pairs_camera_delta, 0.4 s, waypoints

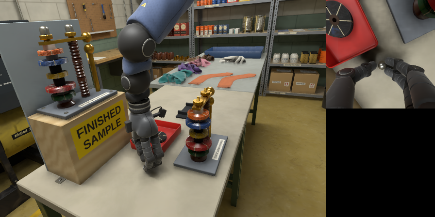R -52 163 634, 7 91 42, 54 31 -78, 20, tips 0 -22 177, 15 21 178, -15 21 178. Base. Camera 1306, -8 -91 -41

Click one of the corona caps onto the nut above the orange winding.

position x=+1 y=+2 z=+0 rotation rx=+0.4 ry=+0.2 rz=-0.4 grip=-20 thumb thumb_x=+0 thumb_y=+6 thumb_z=+0 index index_x=+0 index_y=-8 index_z=+0 middle middle_x=+0 middle_y=-8 middle_z=+0 | base forward=+0 left=+0 turn_left=+0.0
